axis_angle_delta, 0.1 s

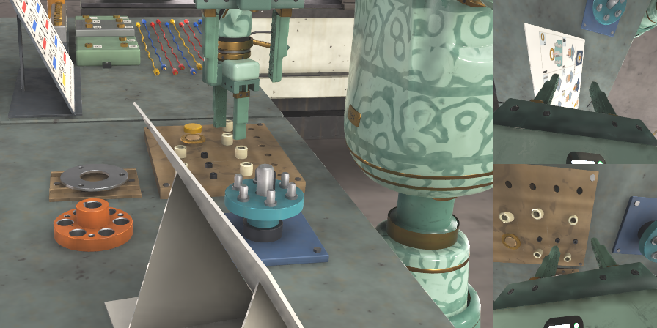R 350 -48 92, -1 1 -100, -32 95 1, 60. L 411 384 303, -1 -9 -100, -100 -1 1, 59. Base. Camera 565 1196 515, -18 -91 -36, -98 18 4

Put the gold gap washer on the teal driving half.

right position: 1.2 -5.1 -1.3; rotation: 0.00 0.01 1.00 4.0
left position: 0.0 0.0 0.0
